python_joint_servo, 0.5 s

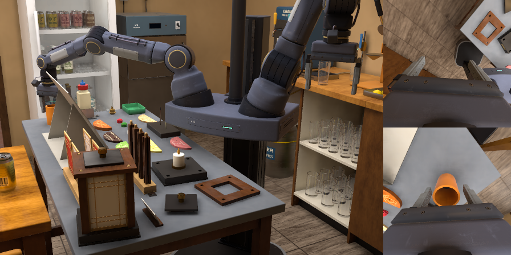R joints 69 61 -39 36 34 70 -102, 166 -810 61, 0 0 -100, 20 -98 0, 79. L joints 3 -4 -22 102 -20 74 -20, 320 420 338, 0 0 -100, 0 -100 0, 110. Torso joints 581. Base. Camera 1488 630 584, -84 -46 -31, -48 88 1
right.servo_j([1.196, 1.060, -0.685, 0.629, 0.587, 1.216, -1.776])
right.gripper.move(0.079)
left.servo_j([0.054, -0.062, -0.379, 1.778, -0.354, 1.287, -0.358])
left.gripper.move(0.110)
torso.move(0.581)
base.move(0.000, 0.000, 0.000)

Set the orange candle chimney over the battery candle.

right.servo_j([1.191, 1.053, -0.686, 0.644, 0.586, 1.210, -1.779])
right.gripper.move(0.046)
